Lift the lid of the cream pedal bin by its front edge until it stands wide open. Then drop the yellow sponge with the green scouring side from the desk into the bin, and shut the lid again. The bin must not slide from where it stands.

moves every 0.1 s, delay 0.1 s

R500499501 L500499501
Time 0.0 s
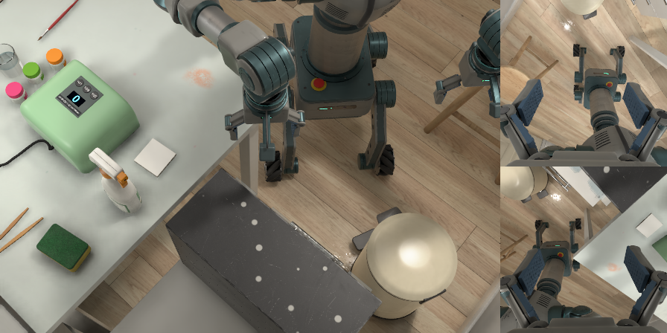C567 R505742368499600500400499495096e469719432 L604763395501600500400501495096e669727438

B497496499
B489485496
R498498503 B481473493
B477466492
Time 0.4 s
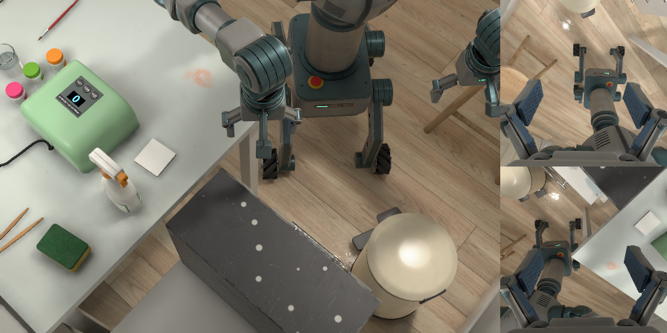C567 R500742372498600501400498496096e461720437 L599764398499600500400499496096e662727441

B478468492
B484478494
B494490498
B501490505
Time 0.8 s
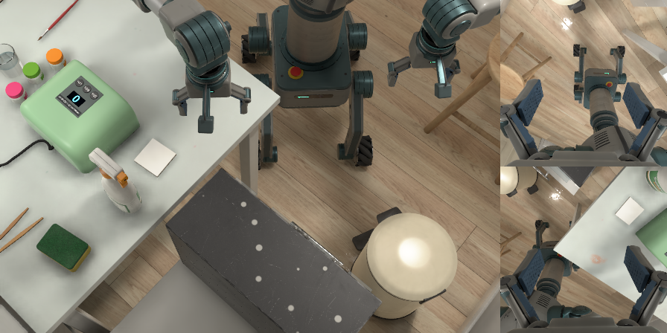C567 R481743380501600500400501498096e450720444 L582763404502600500400502498096e651727445

B503476513
B504461519
B505454521
L487496501 B504457519
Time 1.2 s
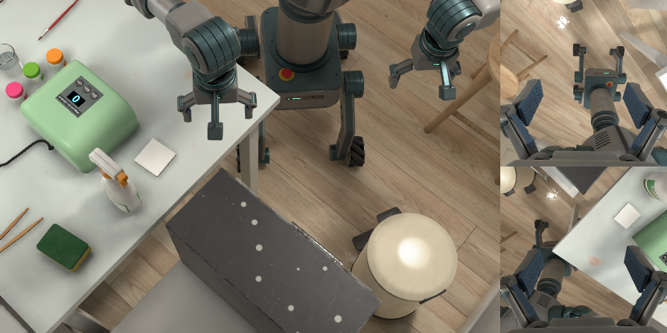C567 R482741376498600500400498493096e444719440 L581764404499600500400499493096e645728448

B503470514
B502487507
B503494506
B504490510
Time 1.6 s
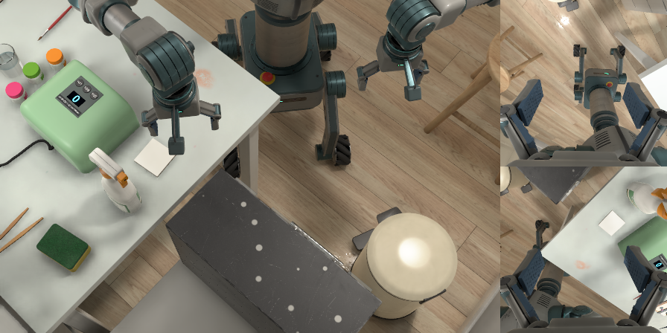C567 R470743371501600501401501490096e433720434 L568763403502600500401502490096e634727450

B505487511
B503491506
hold
B500497501
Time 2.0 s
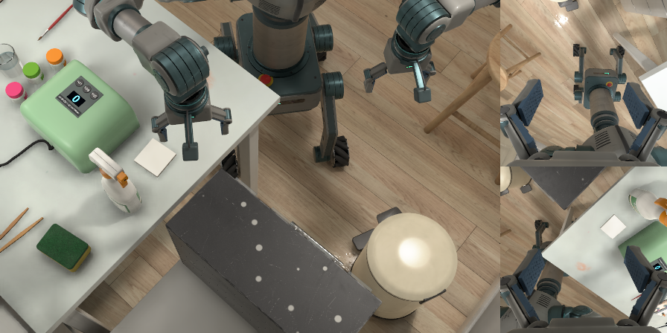C567 R473742368499600501401499487096e432719429 L570764402501600500401501488096e632728451

B500498502
B501498503
B502497503
B502495504
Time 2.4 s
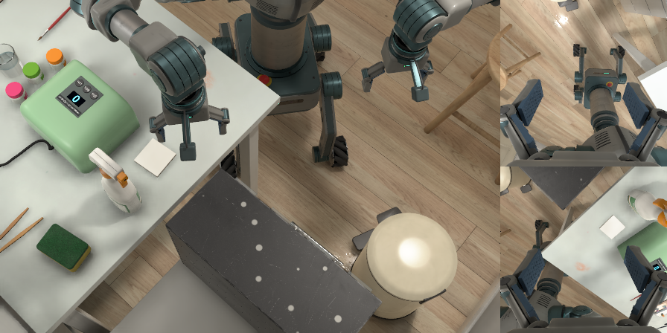C567 R473742368499600500401499487096e431719429 L570764403501600500401501487096e631727451

B501494504
B502493504
B502493505
B502493506
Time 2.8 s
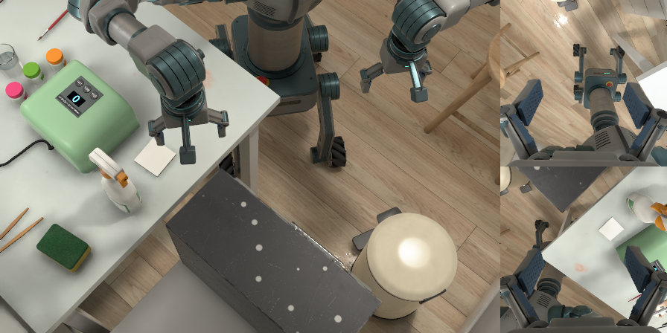C567 R472742366499600500401499485096e430719426 L569763402501600500401501486096e630727451

B503492506
B503491507
B503491507
B503491507
